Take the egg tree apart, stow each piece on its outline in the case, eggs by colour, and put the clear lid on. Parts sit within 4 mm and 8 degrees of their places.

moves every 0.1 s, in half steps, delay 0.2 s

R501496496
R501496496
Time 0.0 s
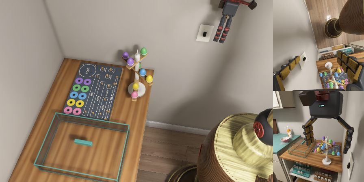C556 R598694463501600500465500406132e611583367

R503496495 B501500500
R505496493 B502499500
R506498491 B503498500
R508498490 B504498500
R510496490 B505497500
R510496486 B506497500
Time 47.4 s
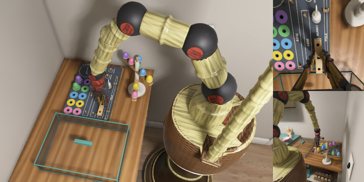C556 R452796429500600501598500483025e498633410

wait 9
R502502500
R502508500
R502518500498500500500
R502522502
R502520502
R502514502
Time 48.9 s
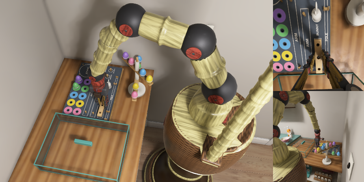C556 R452799429500600500598500483025e497635410

R502506502
hold
hold
R504498499500500500510
R502498500500500500506
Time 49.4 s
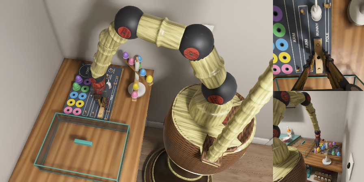C556 R452802429500600500598500483025e496638411

hold
hold
hold
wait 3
R504478501
R503458504500498500517
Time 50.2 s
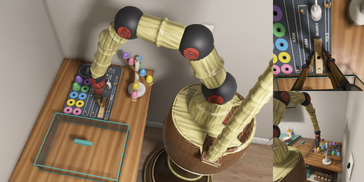C556 R452802429500600500598500483031e495639411

R501432514
R503420528500496500500
R505412550500490500500
R509414563500486498500
R513418573500486500500
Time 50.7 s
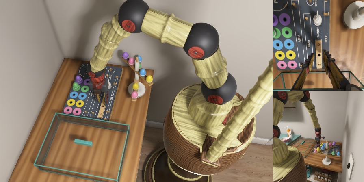C556 R452792431500600500599500484032e501629411

R516420574500484500500
R523420573500484498500
R529420570500484498500
R536422567500486500500
R544420563502486500500
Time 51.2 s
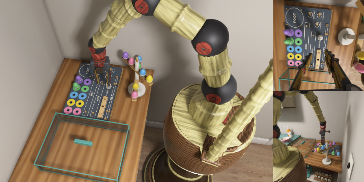C556 R455769450500600500600500498048e512617416

R553422557502484500500
R562424550502486498500
R571428542500490498500
R579434532500494498500
R589444522
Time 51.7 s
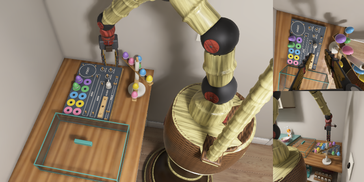C556 R467749466499600500599501512048e526605419

R592458512
R582482501
R562504497
R535520494
R513524496
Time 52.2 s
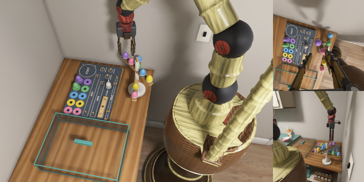C556 R489737472499600500599501514048e542596416

R504520497
R502512498
hold
hold
hold
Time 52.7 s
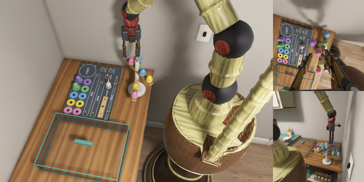C556 R493742472500600500599500514048e542597417

hold
hold
hold
R499498496
hold
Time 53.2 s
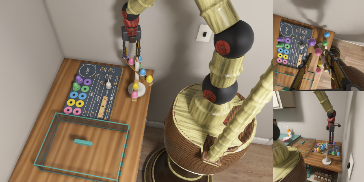C556 R494742472500600500599500514048e542597417

hold
hold
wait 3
R501510496
R503526495
R504542497
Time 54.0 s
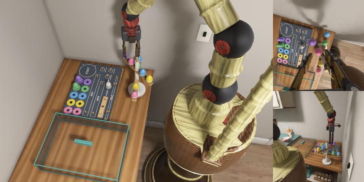C556 R493742471500600500599500514048e542597417

R502546500500500502476
R502538498
R504526497502500500500
R503512495
hold
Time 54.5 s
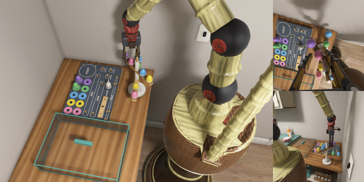C556 R493753471500600499599500514048e538602422

hold
hold
hold
hold
R502484498
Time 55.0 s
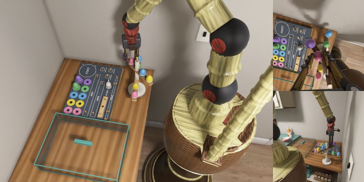C556 R494755471500600500599500514034e538603422

R502468498
R500444498
R495430497
R471432499
R445448500
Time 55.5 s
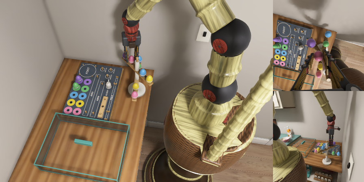C556 R494749471500600500599500514034e540600420

R416476495
R396500486
R394518475
R398526466
R407534456501504504500
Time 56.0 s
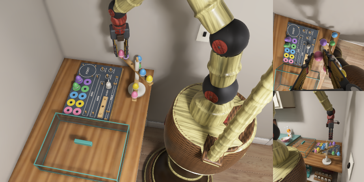C556 R477739470501600500599499514034e534600417

R410538451501508504500
R411540447498510502500
R413542445498512502500
R416544442500512502500
R418544438501512504500
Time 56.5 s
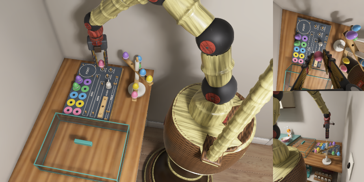C556 R453747461501600500599499510034e517610416

R421542435501512504500
R423542435500512502500
R425544434498512502500
R425548434498512502500
R425550436500512502500
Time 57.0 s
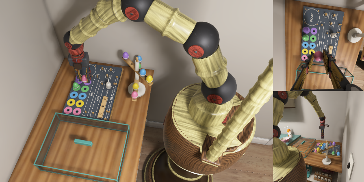C556 R428761443501600501600499499034e501622411

R428554438500512502500
R433562443499512504500
R440570452499512504500
R455572467
R474570482500504502500
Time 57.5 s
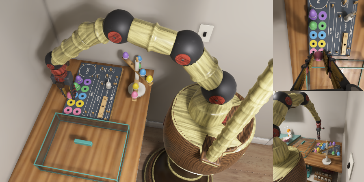C556 R410774428502600501599498489034e486639404

R491554494
R500536498
R502518502
R504512501
hold
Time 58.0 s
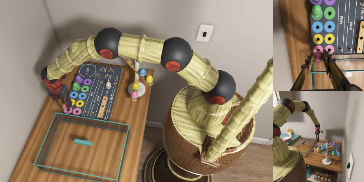C556 R401792421501600501599499484034e479653402

hold
hold
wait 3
R505496503
hold
R505496503
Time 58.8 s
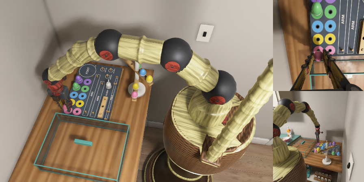C556 R401794421500600501599500484034e478655402

hold
hold
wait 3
R505500503
R503506506
R503514506
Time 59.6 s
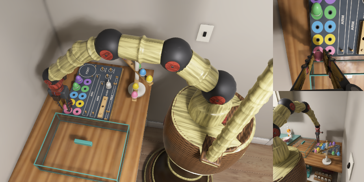C556 R401794422500600501599500484034e479655402

R503520504
R504520501
R502514500
R502504500
hold
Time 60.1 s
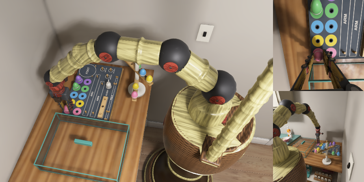C556 R401799423500600500599500484034e478658403

hold
hold
R504498501500500500510
R504498501500500500507
hold
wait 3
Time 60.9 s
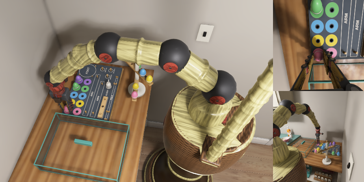C556 R401800422500600501599500484034e477659403

hold
hold
R502476500
R504454501
R507426503
R519412503498500500507
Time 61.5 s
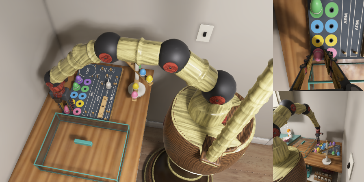C556 R402799422501600501599500484041e478658403

R544410506
R573422511
R592436516
R601446518500498498500
R605454518
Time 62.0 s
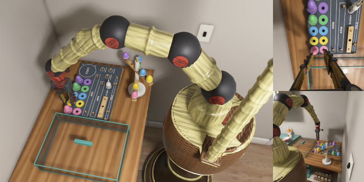C556 R410779423499600500599501484041e487638402

R607458517
R607460517
R609462519
R609462519500498498500
R609460517
